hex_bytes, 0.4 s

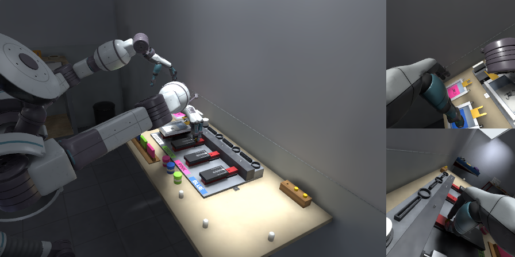R 43 696 1233, 9 99 -12, 49 -15 -86, 2, tips 22 41 154, 25 72 155, 9 55 78. L -150 493 1498, 0 100 0, -86 0 -51, 119, tips 22 14 152, 30 -130 154, 6 -130 154. Base. Camera 1616, 2 46 89, 100 -4 0

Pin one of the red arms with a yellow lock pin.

7FF8057EC800800800F7A7F379981A7F7875820800800800800800800800800800000800800800800800800800800800800800800
